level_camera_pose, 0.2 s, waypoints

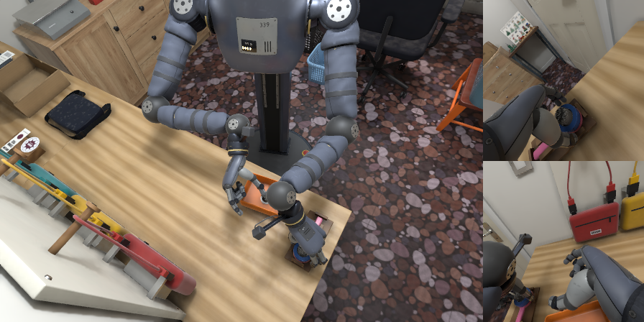R -59 731 319, 52 58 -63, -77 0 -63, 49, tips 15 3 124, 15 90 125, 6 43 74, -10 40 66, -21 39 60. L 83 830 202, -1 100 -1, -69 0 72, 66, tips 14 -6 124, 24 -87 125, 6 -87 126, -10 -40 66, -21 -39 59. Base. Camera 871, -10 84 53, 99 12 0
R485683330552558437423500437049t500500500i500500500m500500500r500500500l500500500 L521708301499600499431500572066t500500500i500500500m500500500r500500500l500500500 B500500500

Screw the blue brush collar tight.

R485683330552558437423500436048t500499500m500500499r500501499l500501499 L521708301499600500400499507067t500501500i500499500
